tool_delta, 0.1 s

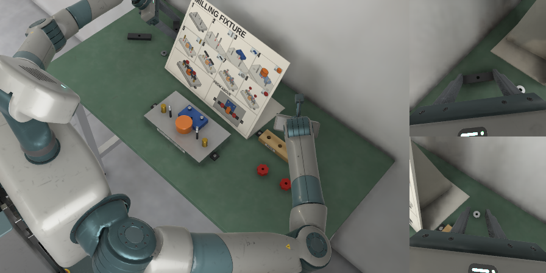R 315 1228 856, 16 75 64, 97 0 -24, 45. L -88 1249 1301, 65 76 3, 4 0 -100, 90. Camera 2124, 1 84 54, 100 -2 0

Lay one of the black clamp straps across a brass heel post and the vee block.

R500500500500500500500 L529502465500500500490
